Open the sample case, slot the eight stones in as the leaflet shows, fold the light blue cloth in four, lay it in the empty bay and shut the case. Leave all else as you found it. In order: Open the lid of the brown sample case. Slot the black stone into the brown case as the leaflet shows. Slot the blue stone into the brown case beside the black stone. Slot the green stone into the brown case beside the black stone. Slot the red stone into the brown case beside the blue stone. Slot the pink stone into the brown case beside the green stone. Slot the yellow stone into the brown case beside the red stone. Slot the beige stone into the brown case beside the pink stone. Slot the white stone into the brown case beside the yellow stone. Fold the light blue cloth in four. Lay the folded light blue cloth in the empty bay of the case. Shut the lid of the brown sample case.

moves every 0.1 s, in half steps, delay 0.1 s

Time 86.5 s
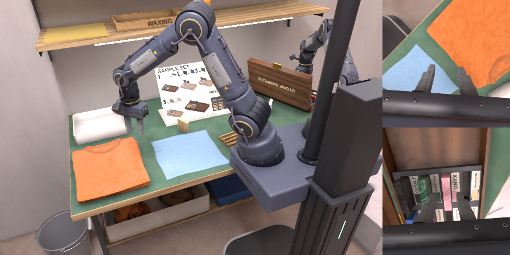C533 R653677624500600500574500567036e649580555 L445649470500600500409500540040e504545445

R485408458500480500500
R480406446500476500500
R475410443500474500500
R471412444498474500500
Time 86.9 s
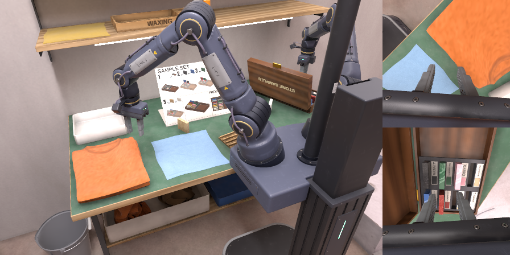C533 R649657614500600501562499579036e650563543 L445649470500600500409500540040e504545445

R467412442498474500500
R461416443498476500500
R451420443500476500500
R440432440500474500500
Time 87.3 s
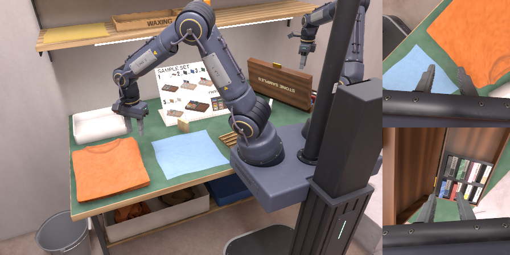C533 R640638602500600501546499589036e650551529 L445649470500600500409500540040e504545445

R431448436498474500500
R425468433498476500500
R419490432500476500500
R416510438500474500500
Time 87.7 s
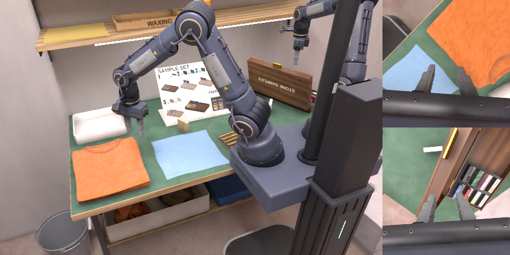C533 R623631588500600501528499596036e650545519 L444649470500600500409500540040e504545445

R413526447498474500500
R411540459498476500500
R412548469500476500500
R413556477500474500500e446514529
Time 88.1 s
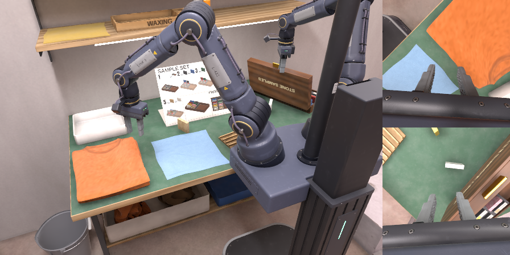C533 R603639579500600500509500600036e643545522 L444649470500600500409500540040e504545445

R414562483500474502500
R418564490500476502500
R420566494500476502500
R420570496500476500500
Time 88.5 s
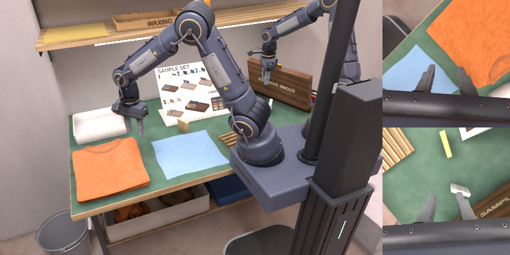C533 R584654577500600500490500599036e630551531 L444649470500600500409500540040e504545445

R423572498500476500500
R427574501500476502500
R438572504500480502500
R454564503502486502500
